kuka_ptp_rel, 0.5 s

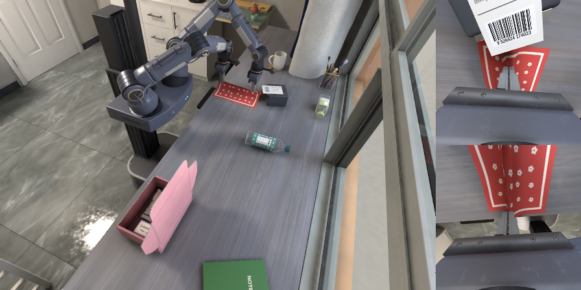R joints -49 78 29 64 -42 67 86, 297 296 52, -1 -1 -100, 1 -100 1, 2. L joints 19 39 13 93 -37 52 16, 498 294 52, -1 0 -100, 1 -100 0, 2. Torso joints 477. Base. Camera 759 -885 891, -24 62 -75, 91 40 4

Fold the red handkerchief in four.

R: PTP_REL {A1 4.70, A2 -13.92, A3 3.36, A4 11.22, A5 2.38, A6 3.93, A7 0.22}
R: GRIP(0.0)
L: PTP_REL {A1 -6.28, A2 -7.26, A3 4.77, A4 -0.27, A5 3.02, A6 10.06, A7 5.03}
L: GRIP(0.0)
